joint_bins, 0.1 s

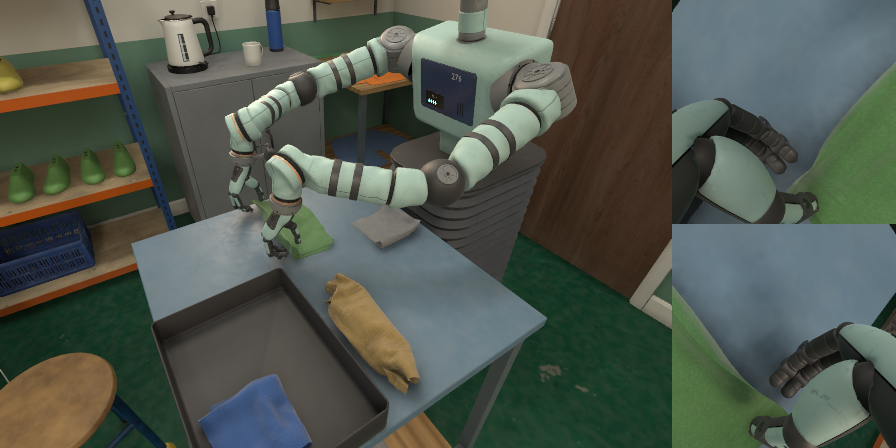R joints 76 35 -55 63 94 -97 66, 615 -137 29, -44 0 -90, 90 7 -43, 27, tips 13 20 104, 18 58 105, 4 59 105. L joints 74 20 -41 57 82 -107 69, 614 69 31, -44 0 -90, -90 8 44, 27, tips 13 -19 104, 17 -59 105, 3 -59 105. Torso joints 200. Base. Camera 858 672 576, -41 -68 -60, -85 52 -1

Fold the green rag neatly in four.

128 130 128 132 126 129 130 85 128 128 128 128 128 128 128 128 128 128 130 128 133 127 128 130 84 128 128 128 128 128 128 128 128 128 128 128 128 128
